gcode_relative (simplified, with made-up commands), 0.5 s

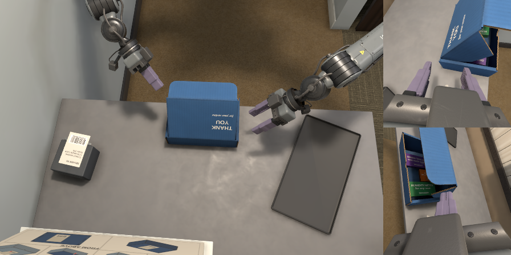R 624 -46 1007, 29 79 -54, 67 23 70, 0. L 580 278 946, 52 -56 -65, -84 -46 -28, 61. Base. Camera 975 311 1903, -28 -20 -94, -45 89 -6

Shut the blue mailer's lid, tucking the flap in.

T1 G91 G1 X-50.3 Y76.7 Z33.6 A-7.1 B-13.2 C-17.2 S0.0
T2 G91 G1 X36.5 Y-1.5 Z-11.8 A-9.4 B33.1 C8.5 S83.0
